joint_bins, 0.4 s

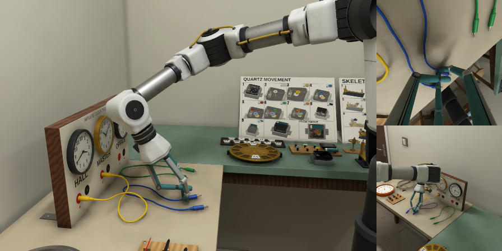R joints 78 35 -107 74 -81 90 24, 439 -196 11, -46 -12 -88, -85 -23 47, 14, tips 0 28 181, 7 1 199, -6 1 199. Torso joints 452. Camera 405 567 433, 3 -96 -27, -100 -3 0

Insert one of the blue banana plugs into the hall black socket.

130 129 127 131 129 128 129 47 128 128 128 125 134 127 131 134 127 129
